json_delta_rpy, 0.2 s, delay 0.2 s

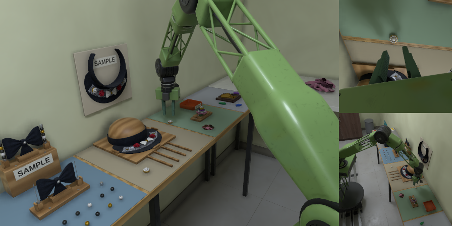R 960 -194 54, 0 0 -100, -75 -66 0, 34. Base. Camera -49 427 558, 78 -49 -38, -54 -84 -4

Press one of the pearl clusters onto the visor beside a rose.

{"arm": {"position": {"x": 8.2, "y": -8.1, "z": -18.9}, "rotation": {"roll": 0.0, "pitch": 0.0, "yaw": -1.0}}}
